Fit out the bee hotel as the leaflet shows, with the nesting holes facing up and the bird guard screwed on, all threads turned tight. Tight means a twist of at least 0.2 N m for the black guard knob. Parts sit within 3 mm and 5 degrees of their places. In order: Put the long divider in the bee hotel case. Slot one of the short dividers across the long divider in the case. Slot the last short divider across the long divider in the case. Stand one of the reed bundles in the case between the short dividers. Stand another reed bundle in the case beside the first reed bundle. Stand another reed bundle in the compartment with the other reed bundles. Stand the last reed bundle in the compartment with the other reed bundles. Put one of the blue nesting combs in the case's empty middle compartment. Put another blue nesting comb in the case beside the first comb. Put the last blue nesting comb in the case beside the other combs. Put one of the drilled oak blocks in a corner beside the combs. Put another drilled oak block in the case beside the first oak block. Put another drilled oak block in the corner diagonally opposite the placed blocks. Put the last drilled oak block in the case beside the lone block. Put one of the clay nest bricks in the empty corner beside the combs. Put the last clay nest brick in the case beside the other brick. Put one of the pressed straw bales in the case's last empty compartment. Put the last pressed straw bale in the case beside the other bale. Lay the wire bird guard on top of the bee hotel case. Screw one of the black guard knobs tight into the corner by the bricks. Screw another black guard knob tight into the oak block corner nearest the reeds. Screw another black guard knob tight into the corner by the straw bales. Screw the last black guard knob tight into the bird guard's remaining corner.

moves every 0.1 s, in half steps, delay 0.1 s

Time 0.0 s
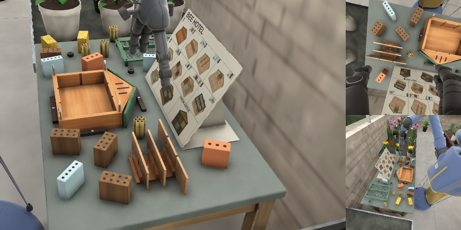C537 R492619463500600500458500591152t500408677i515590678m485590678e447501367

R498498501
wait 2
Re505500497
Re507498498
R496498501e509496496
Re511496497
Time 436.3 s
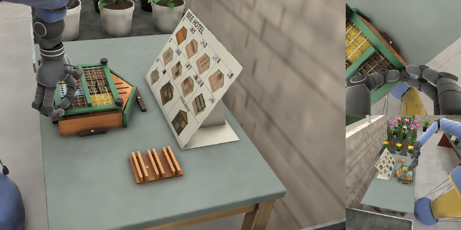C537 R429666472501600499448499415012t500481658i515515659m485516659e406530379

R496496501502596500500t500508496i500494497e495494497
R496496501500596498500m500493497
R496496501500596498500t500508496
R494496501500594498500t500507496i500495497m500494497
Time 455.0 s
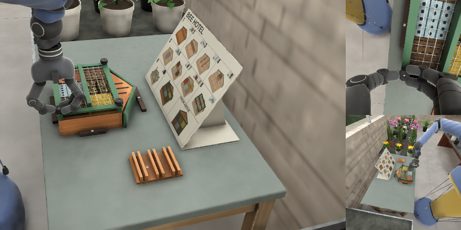C537 R428666471501600499594500533012t500481658i515515659m485515659e405530378

R501496504500570498500
R500496502500556498500i500496498m500492497
R500496502500530500500
R498498500500496500500
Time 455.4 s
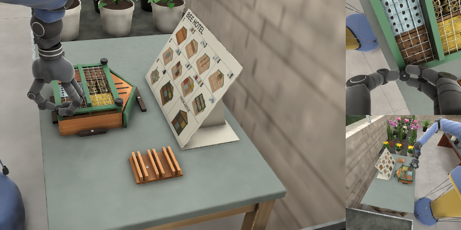C537 R428666471501600498599499487012t500481658i515514659m485517659e405531378

hold
hold
R498496500500500500500
hold
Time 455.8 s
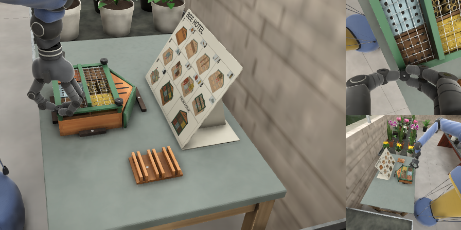C537 R427666471501600498599499489012t500481658i515514659m485517660e405531378

Rt500509495i500496499m500492497
Rt500503498i500498499m500497499
Rt500499500i500501500m500501500
Rt500498500i500502500m500502500
Rt500497500i500504500m500503500
Rt500496500i500505500m500504500
Rt500489501i500514500m500512500
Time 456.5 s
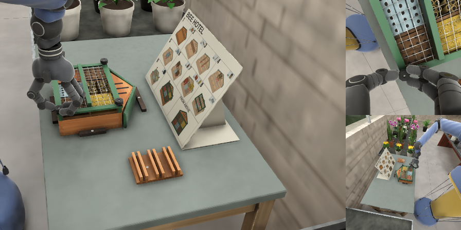C537 R428666471501600498599499489017t500478658i515516659m485519660e405531378

Rt500487501i500518500m500514500
Ri500514500
Ri500506501
hold
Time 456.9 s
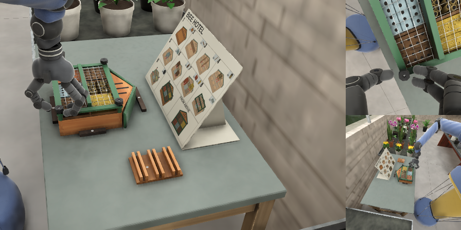C537 R428666471501600499599499489043t500466659i515533659m485532660e405531378

hold
Rt500501499
R498494502
R498492502
R496480501
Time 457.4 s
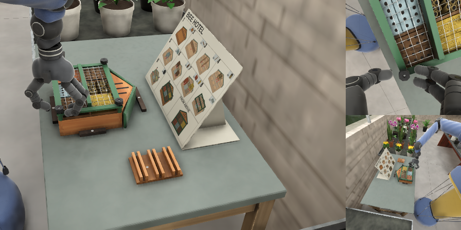C537 R428665471501600499599499489046t500465658i515533660m485534660e405531378

R496462499
R498440490
R504426479
R508416470
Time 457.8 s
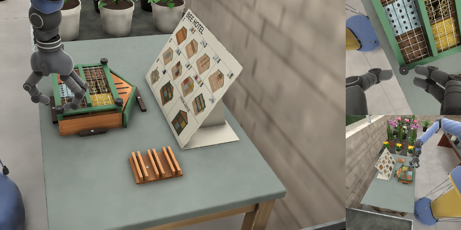C537 R428658470501600499599498489046t500465658i515533660m485534660e402529375

R508414463
R510416461
R510420461
R509430465
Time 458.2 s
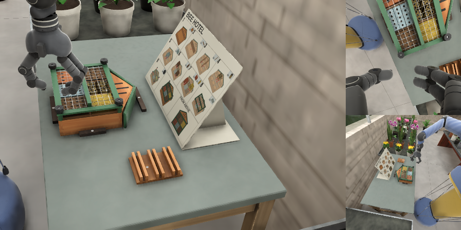C537 R430640462502600499599498489046t500465658i515533660m485534660e390525367

R508442472
R504470481
R502496489
hold
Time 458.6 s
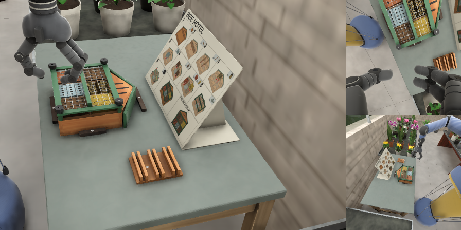C537 R432629456502600499599498489046t500465658i515533660m485534660e383523363

R498500500500500500500
hold
hold
hold
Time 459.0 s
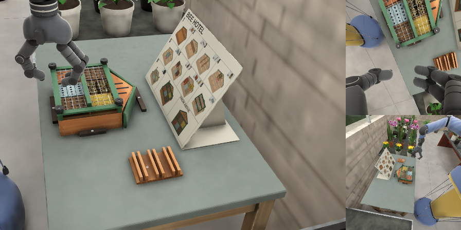C537 R433630455501600498599499489046t500465658i515533660m485534660e383523363

hold
hold
hold
hold
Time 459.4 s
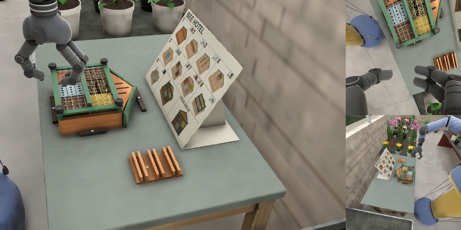C537 R433630455501600498599498489046t500465658i515533660m485534660e383523363

hold
hold
hold
hold
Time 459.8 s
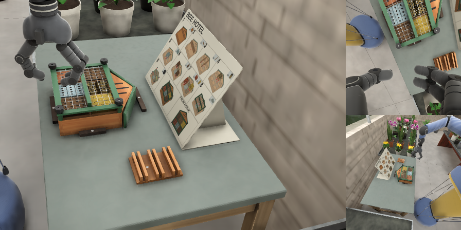C537 R433630455501600498599498489046t500465658i515533660m485534660e383523363

done
